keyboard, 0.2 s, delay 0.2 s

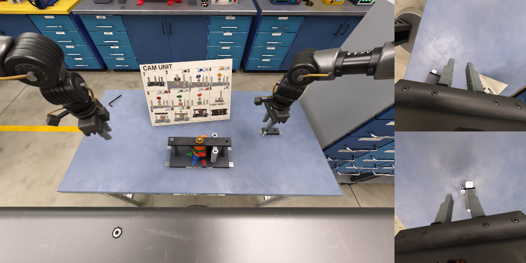R 315 561 403, -1 100 -1, -11 0 99, 31. L -329 471 296, 0 100 0, -29 0 96, 25. Base. Head 0 57. Camera 1523, 0 84 54, 100 0 0

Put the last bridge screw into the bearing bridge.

R> d2 f9 w1
